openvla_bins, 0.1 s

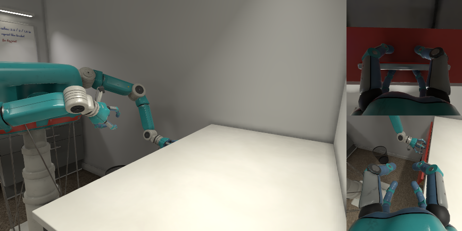R -254 19 879, 25 32 91, 57 71 -41, 50, tips 0 -32 123, 31 0 123, 0 31 123, -31 0 124. L 24 212 1256, 78 42 -46, 20 53 83, 60, tips 0 37 123, 37 0 123, 0 -37 123, -36 0 123. Base. Camera 1177, 2 -98 -21

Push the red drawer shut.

128 128 128 128 128 128 100 128 128 128 128 128 128 128 128 128 128 128 128 129 128 127 128 128 128 124 128 128 128 128 128 128 128 128 128 128 128 128 128 128 128
